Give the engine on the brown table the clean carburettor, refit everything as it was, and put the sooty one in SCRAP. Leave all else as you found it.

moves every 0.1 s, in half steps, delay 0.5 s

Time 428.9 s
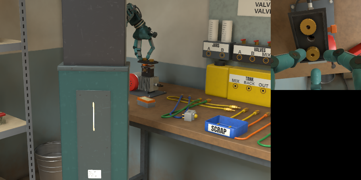C514 R508580745500600500402500479032t500474653i521512652m479512652e477526676

R512502472i493496498
R496500470i498499499
R479500471
R468502472i501501500
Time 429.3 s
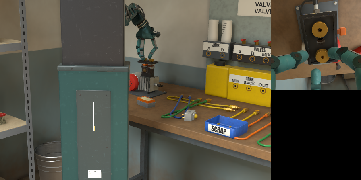C514 R513579746500600500402500479036t500476652i527516654m479512653e480523679

R467502482m507496497
R468500497m508495497
R472500516
R481502527m501500500
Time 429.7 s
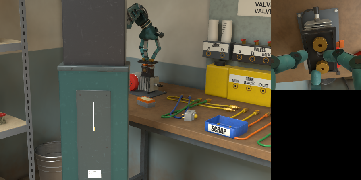C514 R516579741500600501402500479034t500476652i520511652m475515654e481527674

R490500538m499501501
R498502540t500505499
R507502533t500507498
R521500520
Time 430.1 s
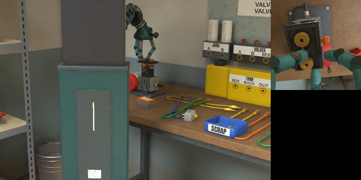C514 R509579739500600500402500479032t500475652i521512652m480512652e478529671

R533498504t500501500
R538498494t500499501
R538500483i495497499
R528500477t500499500i492495498
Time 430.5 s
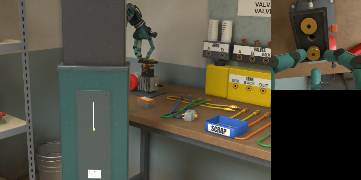C514 R508580746500600500402500479032t500475653i521512652m480512652e478525676

R511502471i493496498
R494500469i498499499
R477500472
R466502473i501501500
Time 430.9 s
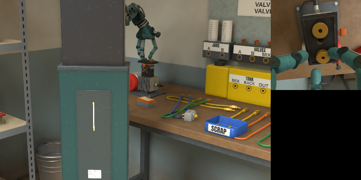C514 R513579746500600500402500479036t500476652i527516654m479512653e480523679

R465502483m507496497
R469500499m508495497
R476500518m503498498
R483502531m500500501
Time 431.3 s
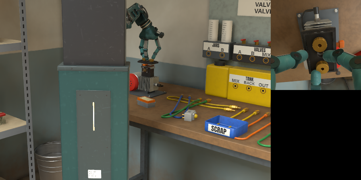C514 R516579741500600501402500479035t500476652i520511652m474515654e481527674

R490500538m499501501
R499500538t500506499
R511500531t500507498
R524500518
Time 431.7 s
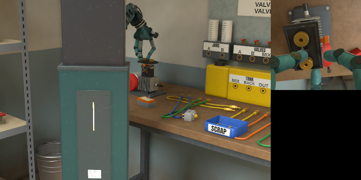C514 R509579739500600500402501479032t500475652i521512652m480512652e478529671

R533498504t500500499
R537498492t500499501i498499500
R537500481i494497499
R527502475t500499501i492495498
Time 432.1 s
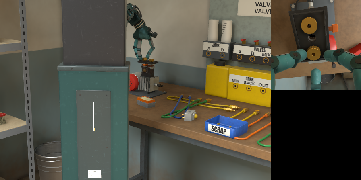C514 R508580746500600500402500479032t500475653i521512652m479512653e478525676

R508502470
R491500468i499499500
R475498473
R464502474
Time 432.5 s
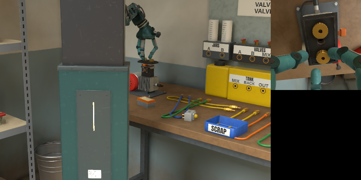C514 R514579746500600500402500479036t500476652i527515654m479512653e480523679

R467502487m508496498
R470500504m507496498
R477500520m503498499
R483502531m500500499
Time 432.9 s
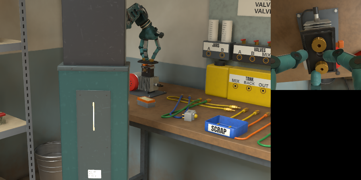C514 R515579741500600501402500479036t500476653i520511652m473515654e481527673

R491500537t500503499m499501500
R499500538t500506498
R512500530t500507498
R526498517
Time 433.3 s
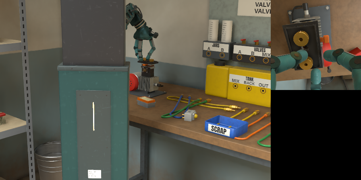C514 R509579739501600500402501479032t500474653i520512653m480512653e478529671

R535498501t500501500
R538498490t500499500i498499499
R537500481
R525500476i493496497
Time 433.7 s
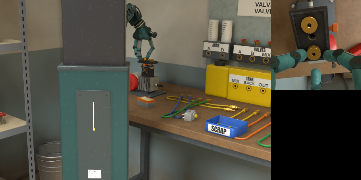C514 R508580746500600500402500479032t500475653i520512653m479512652e478525677

R505502469i495497498
R488500468i499499499
R472500472
R464502474
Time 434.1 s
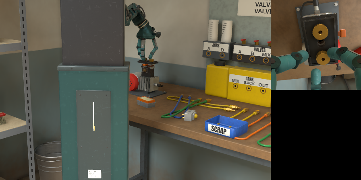C514 R513579746500600499402500479035t500477652i527515655m479512652e480523679

R468502488i501500501m508495498
R472500507m507496498
R476500523m502499499
R484502532
